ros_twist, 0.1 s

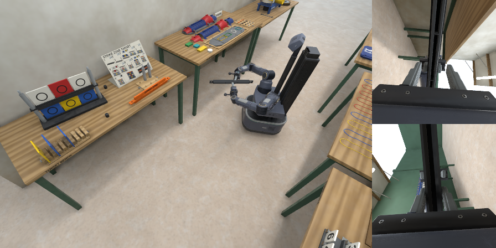R 441 -11 570, 15 99 0, 0 0 -100, 32. L 469 73 571, 15 -99 0, 0 0 100, 52. Base. Camera 669 1759 1825, 11 -64 -76, -98 -19 2

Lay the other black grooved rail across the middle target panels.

right_twist: {linear: {x: 0.000, y: 0.000, z: 0.000}, angular: {x: 0.00, y: 0.00, z: 0.00}}
right_gripper: {position: 0.022}
left_twist: {linear: {x: 0.003, y: -0.067, z: -0.003}, angular: {x: 0.00, y: 0.01, z: 0.13}}
left_gripper: {position: 0.052}
cmd_vel: {linear: {x: 0.000, y: 0.000}, angular: {z: 0.00}}
